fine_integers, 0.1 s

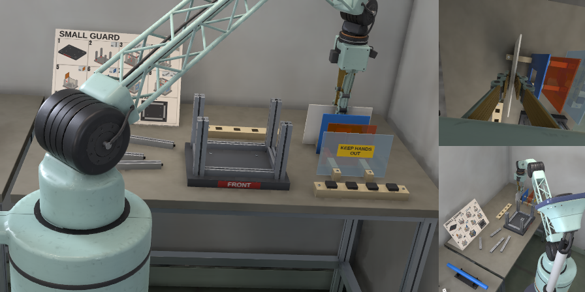R 717 -743 121, 0 0 -100, -100 0 0, 16. Base. Camera -1125 -116 888, 89 -12 -44, -9 -99 9
71671,-74336,12089,22161,-22239,-52,1643,0,0,0

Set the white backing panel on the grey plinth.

71677,-74333,12093,22164,-22228,-57,15,6,20,-1
